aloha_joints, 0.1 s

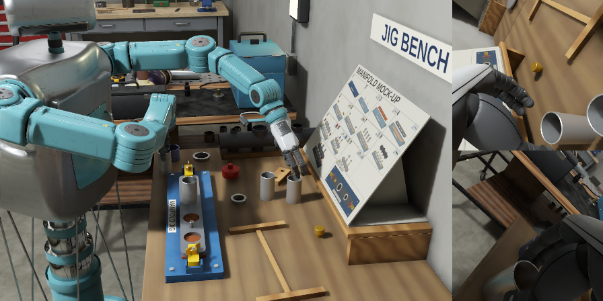R joints 82 -7 -92 97 79 -55 -9, 261 195 68, 1 0 -100, -35 94 0, 35, tips 15 19 124, 21 69 125, 4 69 125. L joints 102 22 -110 63 97 -35 -24, 683 116 108, 29 18 -94, -51 86 0, 55, tips 15 -12 124, 22 -82 125, 4 -82 125. Torso joints 307. Base. Camera 809 -1063 713, -24 87 -43, 97 26 -1
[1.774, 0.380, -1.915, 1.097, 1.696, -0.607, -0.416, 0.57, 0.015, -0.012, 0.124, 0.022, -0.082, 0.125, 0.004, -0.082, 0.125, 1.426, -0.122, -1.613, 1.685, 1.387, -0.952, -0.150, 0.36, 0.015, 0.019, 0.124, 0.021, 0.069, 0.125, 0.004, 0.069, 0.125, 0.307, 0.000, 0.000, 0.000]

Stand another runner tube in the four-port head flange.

[1.774, 0.380, -1.915, 1.097, 1.696, -0.607, -0.416, 0.57, 0.015, -0.012, 0.124, 0.022, -0.082, 0.125, 0.004, -0.082, 0.125, 1.433, -0.121, -1.605, 1.689, 1.394, -0.959, -0.148, 0.21, 0.016, 0.033, 0.122, 0.021, 0.059, 0.123, 0.004, 0.063, 0.124, 0.307, 0.000, 0.000, 0.000]
